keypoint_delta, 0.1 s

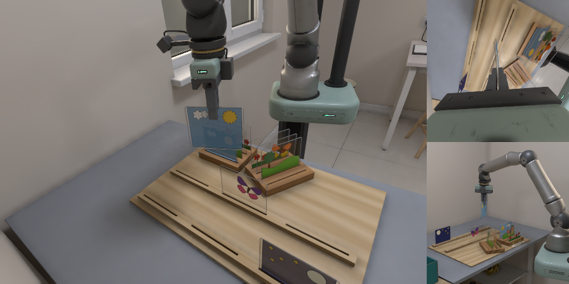R -19 232 473, 0 100 -1, 20 1 98, 2. Base. Camera 493, -5 54 84, 100 9 0

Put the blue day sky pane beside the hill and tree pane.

R559489511504500505496500497
